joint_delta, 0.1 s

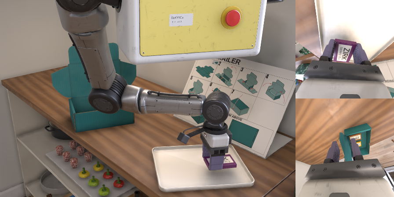R joints 78 15 -94 81 80 -81 -22, 551 -16 1049, 0 1 -100, -100 2 1, 34. L joints 29 -7 -118 104 28 -94 29, 34 -119 853, 0 -1 -100, 99 -10 0, 53. Torso joints 500. Base. Camera -707 275 1402, 89 -23 -39, -25 -97 0

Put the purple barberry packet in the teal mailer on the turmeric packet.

L511570564568500467579492 B500500500
